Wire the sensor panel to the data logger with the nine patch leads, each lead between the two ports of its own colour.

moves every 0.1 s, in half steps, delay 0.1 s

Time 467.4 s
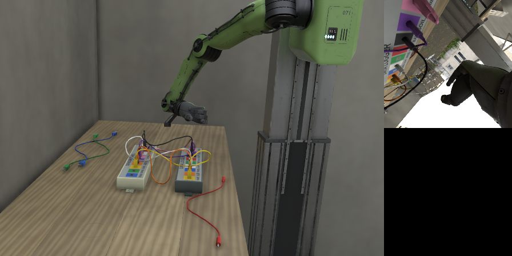C517 R508592589502488401598518500015t515526624i515568625m507544574r490540566e515529619

hold
hold
Rt499496501i499505502
Rt499485502i499518502
Rt500472501i500529500
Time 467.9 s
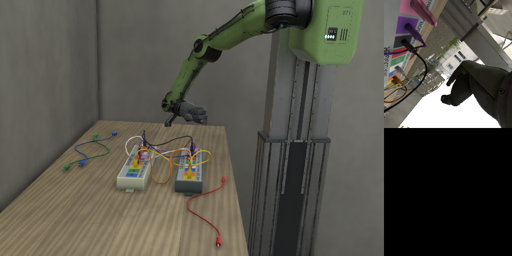C517 R507592589502489401599517500016t515525625i515569626m507544574r490540566e515530619

Rt501468498i501530497
Rt501477496i501520496
Rt500488497
hold
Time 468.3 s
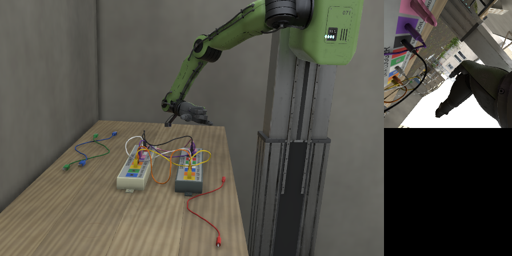C517 R507592589502489401599517500066t515492624i515604624m507544574r490540566e515530619

hold
hold
R500494468498492498500t500504501i500496501
R499486432494482494500t500512502i500488501
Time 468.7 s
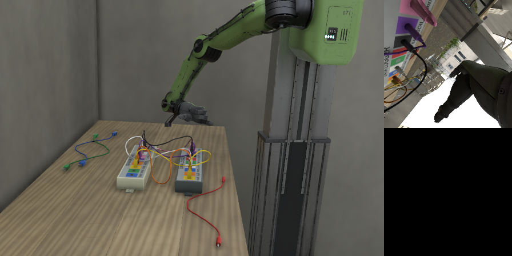C517 R508592589502489401599517500070t515488623i515602625m507544574r490540566e515530619

R499480400492474492500t500513501i500489500
R501476380494468492500t500512498i500493498
R503470372496462494500t500510493i500492489
R505466374498460498500t500511486i501489482
